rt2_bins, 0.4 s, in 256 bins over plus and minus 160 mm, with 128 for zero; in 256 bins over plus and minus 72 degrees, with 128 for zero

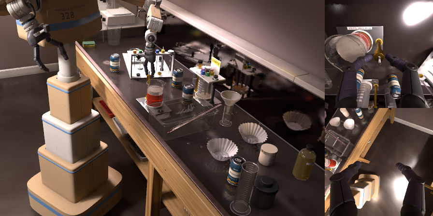R 415 -420 486, 54 17 -82, 3 -98 -18, 84, tips 0 -51 146, 0 50 146. L 360 294 169, 0 0 -100, -90 43 0, 31, tips 0 24 146, 0 -24 147. Base. Camera 1450 -1269 1059, -46 73 -50, 82 56 7

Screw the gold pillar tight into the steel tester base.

0 128 128 128 128 128 128 84 128 128 128 128 128 128 128 128 129 128 128 128 214 128 124 128 128 133 128 128 128 128
